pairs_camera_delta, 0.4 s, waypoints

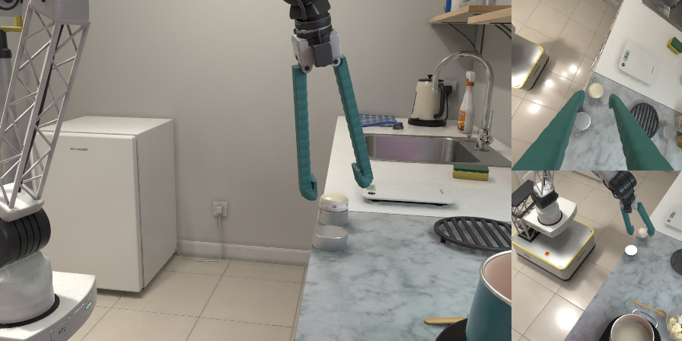R 165 22 1035, 20 86 47, 97 -23 2, 86. Camera 374, 1 -97 -24

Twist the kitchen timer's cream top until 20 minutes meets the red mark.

position x=+5 y=-6 z=+28 rotation rx=-12.9 ry=-25.8 rz=-0.5
